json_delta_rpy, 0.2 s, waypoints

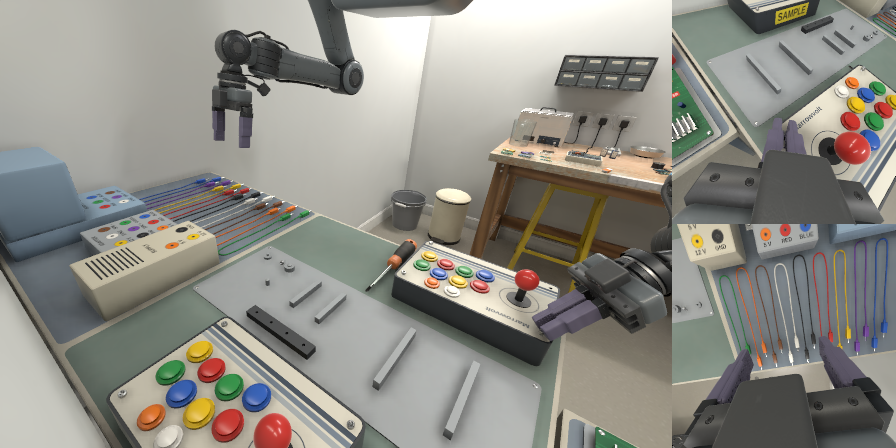R 275 -290 205, 17 0 -99, 0 -100 0, 94. L 300 464 68, 52 -56 -64, -73 -68 0, 8. Base. Camera 753 401 400, -71 -52 -48, -60 80 4

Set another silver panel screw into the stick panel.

{"right": {"position": {"x": 0.0, "y": 0.1, "z": -0.1}}, "left": {"position": {"x": 1.2, "y": -0.8, "z": 0.0}, "grip": 0.24}, "base": {"forward": 0.0, "left": 0.1, "turn_left": 0.0}}
